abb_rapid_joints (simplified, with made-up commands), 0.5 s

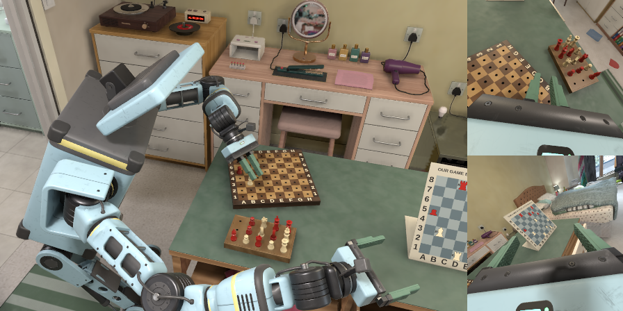R joints 100 46 -37 54 -81 38 -32, 787 -453 1169, 93 35 -8, 34 -93 -15, 110. L joints 115 32 -79 119 -122 61 47, 519 -15 1045, 53 -57 -63, -73 -69 0, 20. Torso joints 398. Base. Camera 431 -981 1848, 1 80 -60, 100 0 2
T_ROB_R: MoveAbsJ [100.2,45.7,-36.7,54.3,-81.5,37.6,-31.8], v10, fine, tool0;
T_ROB_R: g_MoveTo 110.0;
T_ROB_L: MoveAbsJ [115.1,32.0,-78.8,119.0,-121.7,61.4,46.8], v10, fine, tool0;
T_ROB_L: g_MoveTo 19.8;
Set_torso [398.1];
Set_base [0.0,0.0,0.0];

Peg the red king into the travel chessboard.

T_ROB_R: MoveAbsJ [100.4,45.7,-36.7,54.4,-81.5,37.6,-31.7], v10, fine, tool0;
T_ROB_L: MoveAbsJ [115.7,13.6,-80.3,96.1,-119.0,54.0,36.3], v300, fine, tool0;
T_ROB_L: g_MoveTo 24.8;
Set_torso [397.2];
